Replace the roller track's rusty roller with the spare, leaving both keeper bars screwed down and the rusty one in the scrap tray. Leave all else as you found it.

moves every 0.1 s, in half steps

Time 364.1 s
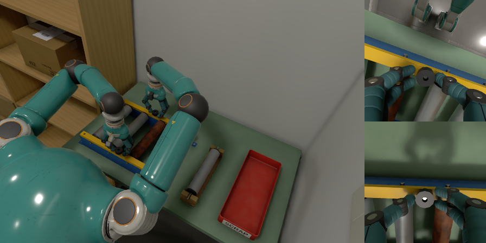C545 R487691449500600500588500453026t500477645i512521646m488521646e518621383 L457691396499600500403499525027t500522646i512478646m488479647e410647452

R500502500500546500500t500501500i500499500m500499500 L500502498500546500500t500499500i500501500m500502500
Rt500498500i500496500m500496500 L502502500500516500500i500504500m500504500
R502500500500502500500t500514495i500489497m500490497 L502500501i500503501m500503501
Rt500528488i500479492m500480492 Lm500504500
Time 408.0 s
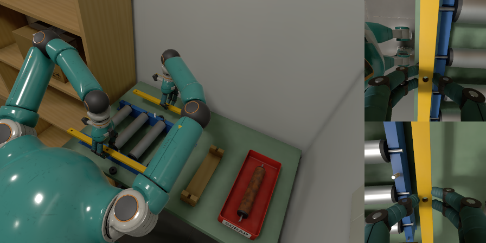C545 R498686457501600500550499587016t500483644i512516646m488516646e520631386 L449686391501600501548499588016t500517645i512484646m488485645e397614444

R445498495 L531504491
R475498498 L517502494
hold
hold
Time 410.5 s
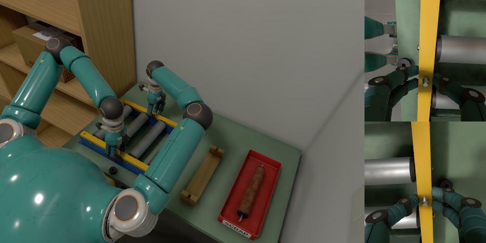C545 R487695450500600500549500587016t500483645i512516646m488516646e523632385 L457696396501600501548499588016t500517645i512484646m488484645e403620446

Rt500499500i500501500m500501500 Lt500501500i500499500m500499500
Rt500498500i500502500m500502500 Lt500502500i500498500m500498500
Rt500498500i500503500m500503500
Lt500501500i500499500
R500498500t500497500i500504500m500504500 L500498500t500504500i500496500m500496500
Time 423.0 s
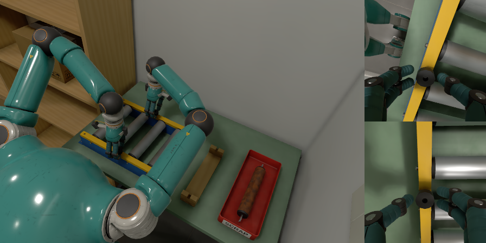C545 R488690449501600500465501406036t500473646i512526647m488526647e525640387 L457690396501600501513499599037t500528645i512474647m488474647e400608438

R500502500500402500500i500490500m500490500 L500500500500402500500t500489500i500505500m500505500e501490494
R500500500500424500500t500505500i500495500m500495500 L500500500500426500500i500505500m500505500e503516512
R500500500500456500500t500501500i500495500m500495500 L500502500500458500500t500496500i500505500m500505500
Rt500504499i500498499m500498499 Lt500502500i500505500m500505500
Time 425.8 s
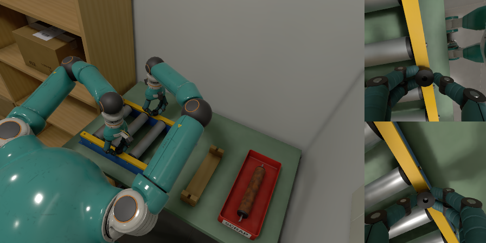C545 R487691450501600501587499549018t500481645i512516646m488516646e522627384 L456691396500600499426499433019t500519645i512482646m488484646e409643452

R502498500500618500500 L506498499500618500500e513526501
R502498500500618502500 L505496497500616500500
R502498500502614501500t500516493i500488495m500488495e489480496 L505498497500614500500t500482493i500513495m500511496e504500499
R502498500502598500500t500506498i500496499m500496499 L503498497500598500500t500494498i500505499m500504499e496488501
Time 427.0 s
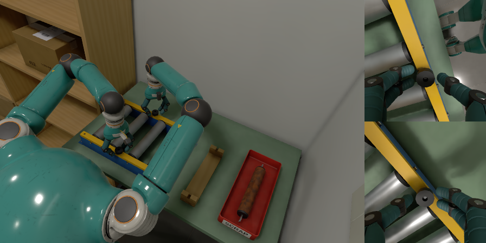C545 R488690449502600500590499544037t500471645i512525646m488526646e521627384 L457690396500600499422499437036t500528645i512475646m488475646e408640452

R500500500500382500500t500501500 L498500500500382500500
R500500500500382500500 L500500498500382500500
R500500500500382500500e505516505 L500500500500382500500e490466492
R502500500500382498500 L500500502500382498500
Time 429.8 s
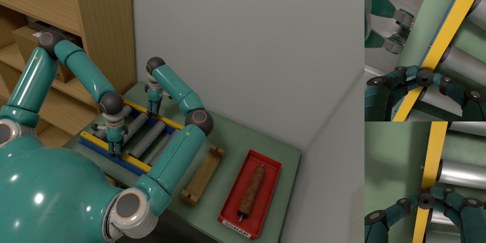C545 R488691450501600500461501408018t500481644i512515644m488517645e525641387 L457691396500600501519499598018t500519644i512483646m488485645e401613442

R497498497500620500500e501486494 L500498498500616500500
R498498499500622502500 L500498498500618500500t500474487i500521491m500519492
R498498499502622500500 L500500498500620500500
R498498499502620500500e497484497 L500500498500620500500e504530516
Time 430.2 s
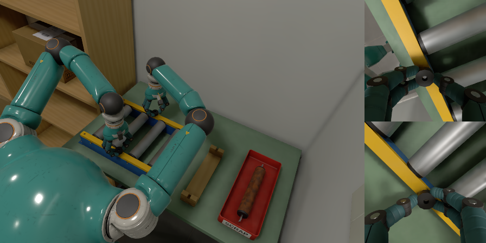C545 R488691449501600500404502474018t500481644i512515644m488517645e525639386 L457691396501600500588499547018t500519644i512483646m488485645e403622446

R498498500500620500500 L500498500500618500500t500473486i500522490m500520491
R498498500500618502500 L500498500500618500500
R499498502502618500500t500527486i500482493m500479491e497482495 L500498500500620500500
R500498502502618500500t500526488i500484494m500480492 L500498500500618500500
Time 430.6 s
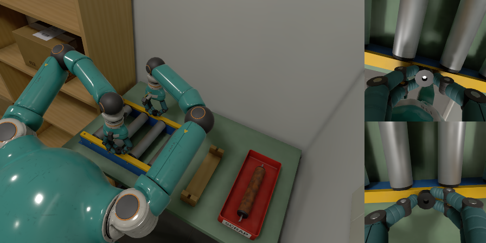C545 R487691449501600500419501558018t500481644i512516645m488517645e525636386 L457691396501600500592499461018t500519644i512483646m488485645e404629449

R500498502500620500500t500529485i500481492m500477491 L500498500500618498500e504528509
R500498502500618500500t500532482i500478490m500475489 L500498500500618500500
R502498501502620500500e493480498 L500498500500620500500
R502498501502620500500 L502498501500620500500e508526506
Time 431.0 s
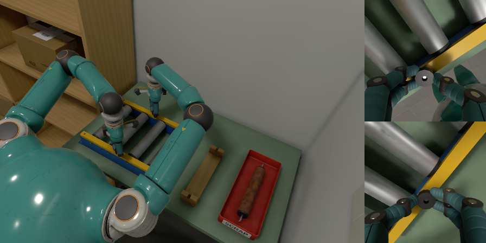C545 R487691449501600501495499600018t500481644i512516645m488517645e524633385 L457691396501600499527499404018t500519644i512483646m488485645e406636451

R502498501500618500500t500531483 L502498501500618500500
R504498501500618502500 L502498500500616500500
R504498501500620502500e493480496 L502498500500618500500
R504498501500618500500 L504498499500618500500e511524502
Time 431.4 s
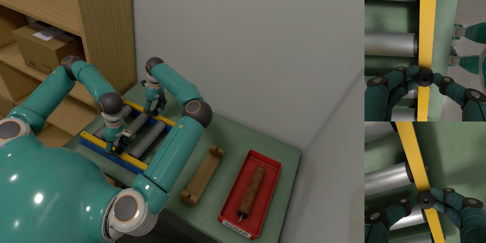C545 R487691450501600500566499575018t500481644i512516645m488517645e522629384 L456691396500600499452500412018t500519644i512483646m488485645e408642452

R504498499500618500500 L504498499500618500500
R504498499500618500500 L504498499500618500500
R504498499500618500500e489480496 L504498499500618500500e513522501
R503496497500616500500t500524489i500484494m500481493 L503498497500614500500t500479491i500517494m500515494e502498500
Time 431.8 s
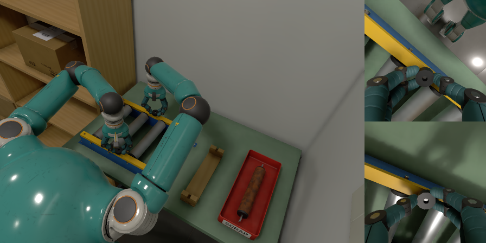C545 R487691450501600500599499485018t500481644i512515645m488517645e520625384 L456691396500600500400500493018t500519644i512483645m488485645e410648453

R503498497500600500500t500508497i500494498m500493498 L503498497500600500500t500493497i500506498m500505498e501492498
R503496497500572500500t500499500i500501500m500501500 L503498497500572502500t500501500i500499500m500499500
R501496496500512500500t500498500i500502500m500502500 L503498497500512500500t500502500i500498500m500498500
R501496496500456500500t500498500i500503500m500503500 L501496498500456500500t500502500i500497500m500496500
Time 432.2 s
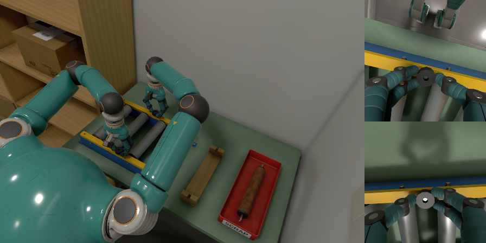C545 R488691450501600500589499455023t500478645i512518645m488519646e519623383 L457691396500600500403500523024t500523645i512481646m488483646e411648452

R500496498500414500500t500498500i500504500m500504500e510510500 L500496498500414500500t500502500i500496500m500495500
R500498500500392500500 L500498498500392500500t500504500i500494500m500492500
R500500500500384500500t500498499 L500500500500384500500t500505501m500493501e487470499
R502502500500382498500t500499499e509518504 L500500500498382500500t500503501i500496501
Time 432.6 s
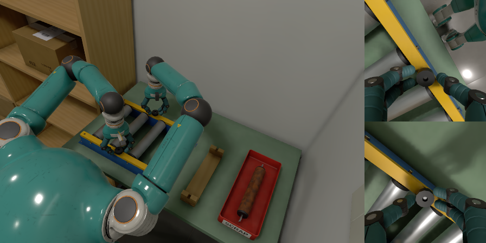C545 R488690450501600501594499533029t500476644i512521645m488522646e521626384 L457690396500600500416500446035t500528645i512476646m488476646e409642452

R500500500500382498500t500499500i500503500m500502500 L500500500500382500500
R500500500498382500500t500498501i500504501m500503501e507516502 L498500500500382500500e486466495
R502502500498384500500i500504501m500503501 L498500500500382500500m500499500
R500500500500380498500t500498501i500503501 L500500500500380500500
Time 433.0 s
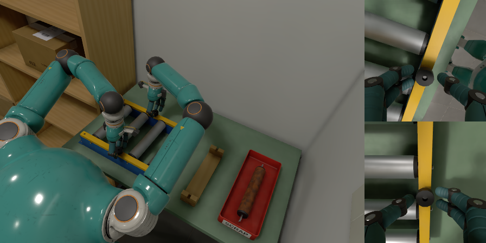C545 R488690450501600500533499594034t500474645i512524646m488525646e523630385 L457690396500600499489499401037t500528646i512474647m488474647e406635451

R500500498500382498500i500502501e505512503 L500500500500384498500e488468493
R500500500500382500500m500501500 L500500500500382500500
R500498500500382500500 L500500500500382500500
R500502500498382500500e503514503 L500500500500382500500e489466488
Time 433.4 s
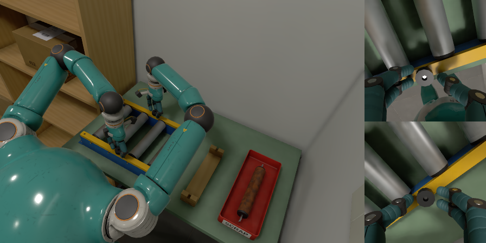C545 R488690450501600501448500585036t500473645i512526647m488526647e524634385 L457690396501600499570499428037t500528646i512474647m488474647e404629449

R500500500498380499500 L500500500500380500500
R500498500500380498500 L500498500500380500500
R500500500500384500500e504510501 L500498500500382500500e492466485
R500502500500382500500 L500500500500382500500
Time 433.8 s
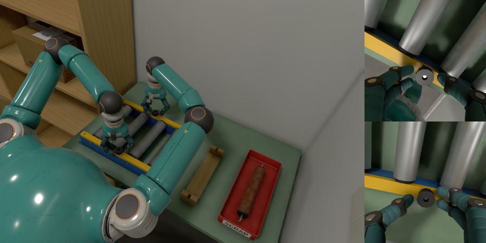C545 R488690450501600500401501512036t500473645i512526647m488526647e525637386 L457690396501600500599499511037t500528646i512474647m488474647e402621446

R500500500500382500500 L500500500500384500500
R500502500500382500500e500510502 L500500500500382500500e493464481
R500500500500382500500 L500500500500380500500
R500498498500382498500 L498500500500382500500
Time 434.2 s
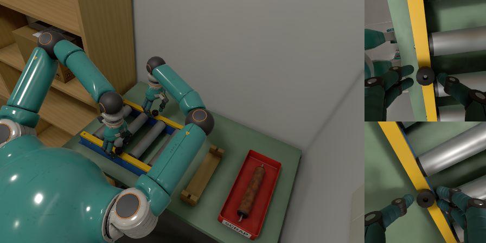C545 R488690450501600501428501430036t500473645i512526647m488526647e525639386 L457690396501600500554499584037t500528646i512474647m488474647e401614442

R498502500500382498500e499508502 L500500500500384500500e494466477
R498504500500386500500t500504500i500495500m500496500 L500502500500386500500t500495500i500505500m500504500
R500502500500402500500t500510500m500490500 L500502500500400500500t500489500m500510500e500490492
R502502500500424500500t500505500i500495500m500495500 L500502500500424500500t500494500i500505500m500505500
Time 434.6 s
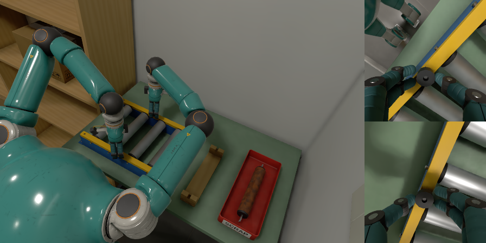C545 R488690450501600501498501400027t500477646i512522647m488521647e526641387 L457690396500600500479500598027t500522646i512478647m488479647e400608439

R500502500500458500500t500499500i500495500m500495500 L500502502500458500500t500499500i500505500m500505500
R498500499500486500500i500495500m500496500 Li500505500m500504500
Rt500509497i500495498m500495498 Lt500494498i500502499m500503499
Rt500523492i500487495m500486495 Lt500483494i500509496m500510496
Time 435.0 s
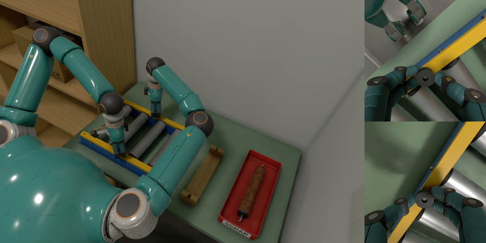C545 R488691450501600501511501401022t500478645i512517646m488517646e526642387 L457691396500600501468500595022t500521646i512482646m488482646e400608438

R500500500500506500500t500527489i500484493m500483493 L500500500500504500500t500475489i500515493m500516493
R500500498500530500500i500484493m500483493 L500498498500530500500t500477490i500515494
R501500498500560500500t500526488i500482492m500481492e498490499 L500498498500560500500i500515494m500516494e506536525
R501500498500588500500t500527487i500481492 L500498498500590500500t500476489i500517494m500518493
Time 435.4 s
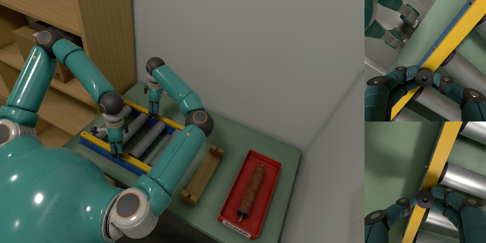C545 R487691450501600501480501402019t500480645i512517646m488516646e526641387 L457691396500600500498500600019t500519645i512483646m488484646e401611441

R501500498500608500500 L500498498500610500500
R501498498500618500500t500526488i500482493e498488499 L499498496500616500500
R500498498500620500500 L500498498500620500500t500477489m500517493
R500498498500618500500t500524489i500483493m500483493e497484497 L500498498500618500500t500478490i500515494m500516494
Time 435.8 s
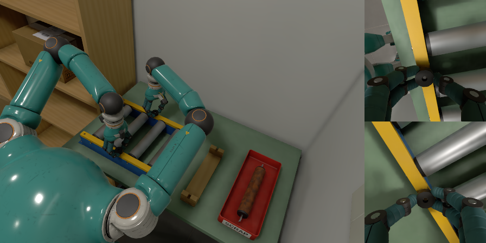C545 R488691450501600500412501452019t500480645i512517646m488516646e525639386 L457691396501600500575499566018t500519645i512483646m488484646e402620446

R500498498500618502500 L500498498500618500500
R500498498500620502500 L500498498500620500500m500515494
R500498500500618500500e499486494 L500498498500618500500t500479491
R500498500500620500500 L500498498500618500500i500514494
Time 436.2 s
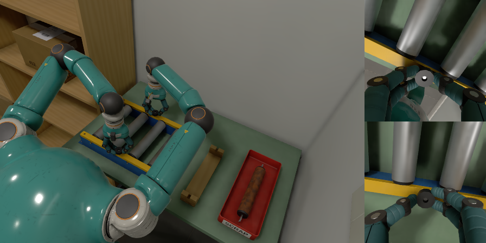C545 R487691450501600500408501539019t500480645i512517646m488516646e525637386 L457691396501600500598499483018t500519645i512483646m488483646e404628449

R500498500500618500500 L500498500502618500500e506524509
R500498500500618500500 L500498500500620500500
R500498500502620500500e497482495 L500498500500620500500e504522507
R500498500502618500500 L500498500500616500500e503512503
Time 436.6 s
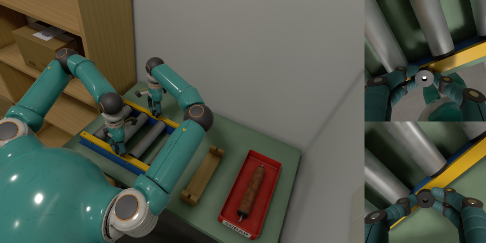C545 R487691450501600500472500596019t500480645i512517646m488516646e524634385 L457691396501600499548499412018t500519645i512483646m488483646e406634451

R502498500500614500500 L500498500500614498500
R502498500500616502500 L502498501500616500500
R502498500502616500500e495482495 L502498501500616500500e509526504
R502498500502618500500 L502498501500618500500
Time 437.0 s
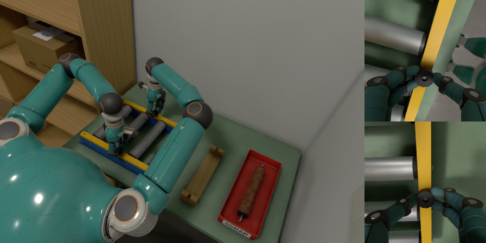C545 R487691450502600501555499583019t500480645i512517646m488516646e523631385 L456691396500600499464499407019t500519645i512483646m488483646e407639452

R502498500500618500500e493482496 L502496500500616500500
R502498500500620502500 L504498499500618500500
R502498500502618500500e490476494 L504498499500620500500
R502498500502620500500 L504496499500620500500
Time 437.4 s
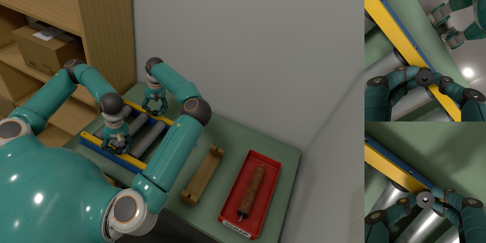C545 R487691450501600500600498509019t500480645i512517646m488516646e521627384 L456691396499600500405499469019t500519645i512483646m488483646e410646452

R502498500500616502500t500519492i500487495m500487495 L504498499500616500500t500483493i500511496m500512495e504508501
R502498500500602502500t500507497i500495498m500495498e489480496 L503498497500602500500t500493498i500504499m500505499e495476497
R502498500500574500500t500499500i500501500m500501500 L503496497500574500500t500501500i500499500m500499500e497478497
R502496500500518498500t500498500i500502500m500502500 L503496497500518500500t500502500i500498500m500498500
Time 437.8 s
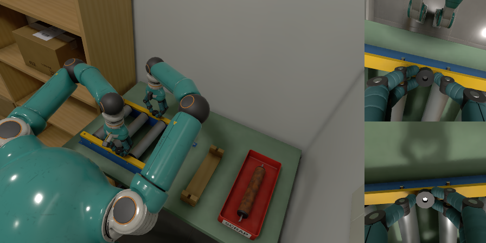C545 R488691450501600500585499448023t500477645i512518646m488517646e519623383 L457691396499600500405499532022t500521646i512482646m488483646e410645452

R500496500500460500500t500498500i500503500m500503500 L501496498500460498500t500502500i500497500m500497500
R500496500500418500500t500497500i500504500m500504500 L500496498500418498500t500502499i500496500m500496500e487472499
R500498498500394498500t500495500i500506500m500508500 L500498500498394500500t500505499i500494500m500493500
R500498498500384500500t500496500i500506500e511516502 L500498500498384500500t500505499i500494500m500494500
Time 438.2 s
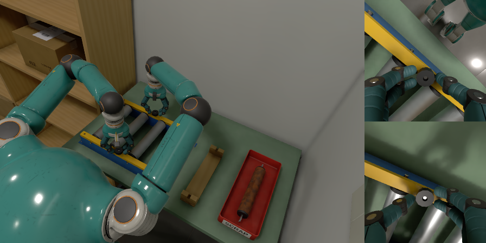C545 R487690449501600500600499510032t500473645i512523646m488523646e521625384 L457690396500600499405500469032t500526645i512477646m488477646e408641452

R500502500498380500500t500498500 L500500500500380500500t500503500i500496501
R500500500500384500500 L500500500500384500500m500497500e488468495
R500500500500386500500 L500500500500386500500
R500500500500386498500e504510501 L500500500500386500500i500499500
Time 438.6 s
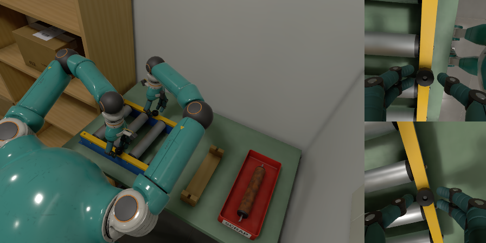C545 R488690450501600501557499582037t500472645i512526646m488526646e523630384 L457690396500600499463500407037t500528645i512474647m488474646e406634451

R500502500500384498500 L498500500500384500500
R500500500500382500500 L498500500500382500500
R500500500498384500500e505516503 L500500500500382500500
R500500500500382498500 L500500500500382500500
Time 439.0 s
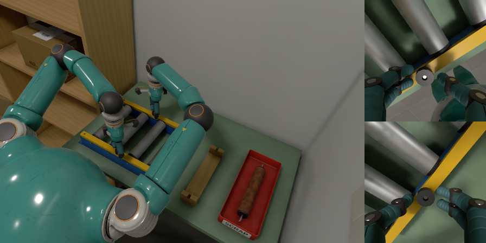C545 R488690450501600500472500596037t500472645i512526646m488526646e524633385 L457690396501600499549499413038t500528645i512473647m488473646e404629449

R500500500500382500500 L500500500500382500500
R500500500500382500500e506514501 L500500500500382500500
R500500500500382500500 L500498500500382500500
R500500498500384498500e500508502 L500500500500384500500e492464483
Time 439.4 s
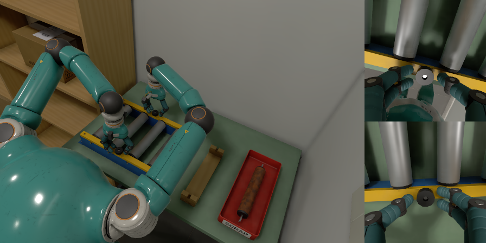C545 R488690450501600501408500538037t500472645i512526646m488526646e525636386 L457690396501600500599499484038t500528645i512473647m488473646e402622447

R500500500500382498500 L500500500500382500500
R500498500500382500500 L500500500500382500500
R500502500500382500500e501510504 L500500500500382500500
R500502500500382498500 L500500500500382500500
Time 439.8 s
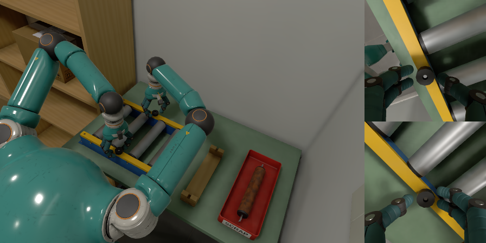C545 R488690450501600501412501452037t500472645i512526646m488526646e525639386 L457690396501600500575499567038t500528645i512473647m488473646e401615443

R500500500500382498500 L500500500500382500500e494462475
R500500500500384500500 L498500500500382500500
R500502500500384500500t500502500i500499500m500498500e499506504 L500500500500384500500t500498500i500503500m500502500
R500504500500396500500t500511500i500490500m500490500 L500502500500398500500t500490500i500511500m500510500e502488491
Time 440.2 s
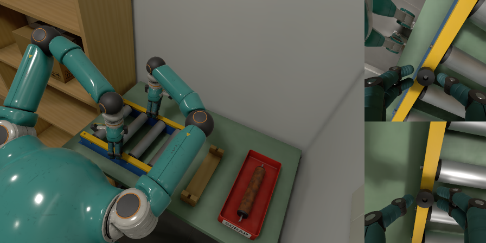C545 R488690450501600500481501402035t500473645i512526646m488525646e526641387 L457690396501600501497500600035t500527645i512475647m488474646e400607438

R500502500500420500500t500507498i500496499m500496499 L500504502500420500500t500494499i500505499m500504500e505518513
R500502500500452500500t500501500i500500501m500499500 L500504502500452500500t500499500i500501500m500501500
Rt500499500i500497501m500496501 L500500500500482500500t500502500i500504500m500504500e503510505
R498500499500496500500i500497501m500497501
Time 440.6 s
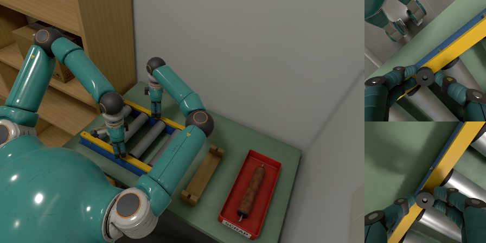C545 R488691450501600501510500401027t500476646i512521647m488520647e526642387 L457691396500600500467500595026t500524645i512481647m488480646e400609439

Ri500495500m500496500
Rt500509497i500494498m500494498 Lt500491498i500506498m500505498
Rt500522491i500485494m500485494 Lt500477491i500515493m500515494
R500500498500508500500t500532483i500478489m500477489 L500502500500508500500t500468483i500524488m500524489
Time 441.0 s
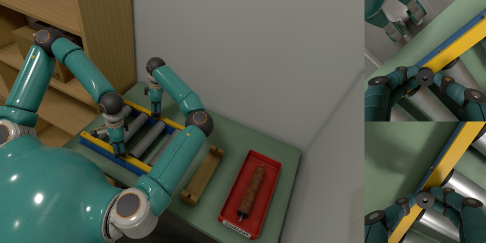C545 R488691450501600500510500401020t500479645i512516645m488517646e526642387 L457691396500600500468500595019t500520644i512484646m488483646e400610440

R500498498500534500500t500531484i500479490m500477489 L500500500500534500500t500471485i500523489m500522490
R500498498500562500500i500479491m500476490 L500498498500562500500i500523490m500522491
R498498499500586500500t500530485m500476489 L500498498500586500500
R498498499500604500500e498486499 L500500498500602500500e506526515
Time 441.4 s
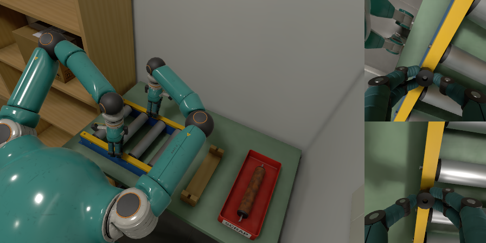C545 R488691450501600500459501409018t500480644i512515645m488517646e526642387 L457691396501600500520500598018t500519644i512484646m488484645e401614442

R500498498500610500500t500524489i500484493m500481492 L500500498500610500500t500472486
R500498500502610500500t500524490i500485494 L500498498500610500500
R500498500500610500500t500521492i500487495m500483494e498490499 L500498498500610500500
R500498500500610500500t500522491m500482493 L500500498502610500500t500473487i500522491m500521491e507524511
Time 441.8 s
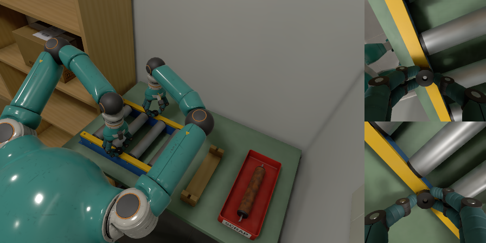C545 R488691450501600500405501469019t500480645i512515645m488517646e525639386 L457691396501600500586499551018t500519644i512484646m488484646e402621446

R500498500500610500500t500521492m500483494 L500500498502610500500
R500498500502610500500t500520492i500487495e498488499 L500498500500610500500
R500498502502612500500 L500498500500612500500t500474487i500521490m500520491
R500498502500612500500t500518492i500488495m500484493e495484497 L500500500500612500500t500474488i500521491
